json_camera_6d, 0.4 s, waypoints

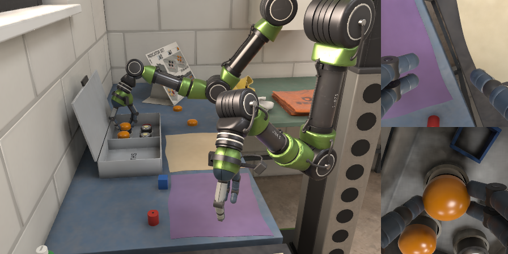R -275 -10 1346, 1 91 41, 78 -26 57, 39, tips 0 -28 145, 12 29 146, -12 28 146. L 81 183 753, 1 91 40, -36 38 -85, 52, tips 0 35 146, 12 -34 146, -12 -34 146. Base. Camera 594, -1 -91 -41
{"right": {"position": [-0.275, -0.010, 1.346], "rotation": [-0.626, -0.311, 0.715, 0.779, -0.264, 0.568], "gripper": 0.039, "thumb": [0.000, -0.028, 0.145], "index": [0.012, 0.029, 0.146], "middle": [-0.012, 0.028, 0.146]}, "left": {"position": [0.081, 0.183, 0.753], "rotation": [0.933, 0.139, -0.331, -0.359, 0.380, -0.853], "gripper": 0.052, "thumb": [0.000, 0.035, 0.146], "index": [0.012, -0.034, 0.146], "middle": [-0.012, -0.034, 0.146]}, "base": [0.000, 0.000, 0.000]}

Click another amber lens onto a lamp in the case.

{"right": {"position": [-0.275, -0.003, 1.348], "rotation": [-0.627, -0.311, 0.714, 0.779, -0.264, 0.569], "gripper": 0.025, "thumb": [0.000, -0.008, 0.138], "index": [0.012, 0.011, 0.141], "middle": [-0.012, 0.010, 0.141]}, "left": {"position": [0.081, 0.183, 0.753], "rotation": [0.933, 0.139, -0.331, -0.359, 0.380, -0.852], "gripper": 0.053, "thumb": [0.000, 0.035, 0.146], "index": [0.012, -0.034, 0.146], "middle": [-0.012, -0.034, 0.146]}, "base": [0.000, 0.000, 0.000]}
